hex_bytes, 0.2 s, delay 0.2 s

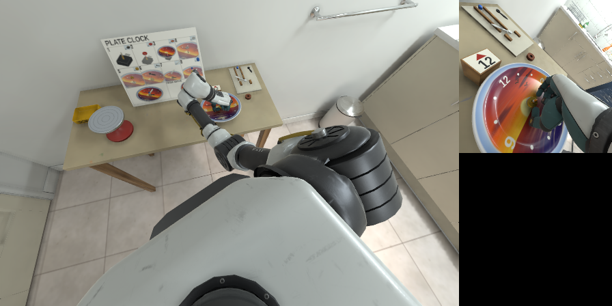R -39 619 535, -1 100 0, 93 1 36, 13, tips 13 28 106, 17 69 108, 6 43 73, -10 40 65, -21 39 59. Base. Head -35 65. Camera 1505, 0 91 42, 100 0 0

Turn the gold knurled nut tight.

80981280280180C396D317D48607E7800800800800800800800800800800800800806802800800800
